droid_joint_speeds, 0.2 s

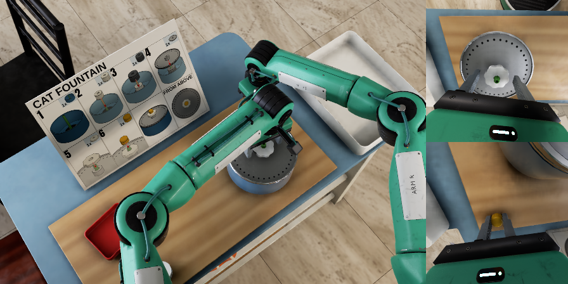R joints 95 31 -112 62 -77 75 -162, 752 -290 823, 0 0 -100, -18 98 0, 25. L joints 96 -12 -93 62 97 -89 74, 579 -206 926, 0 0 -100, 0 100 0, 77. Torso joints 546. Base. Camera 167 135 2045, 39 -19 -90, -44 -90 0

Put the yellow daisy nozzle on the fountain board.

[0.00, 0.01, 0.00, 0.01, 0.00, 0.00, 0.00, 0.49, 0.00, 0.01, 0.00, 0.01, 0.00, -0.01, 0.00, 0.66, 0.000, 0.000, 0.000, 0.00]
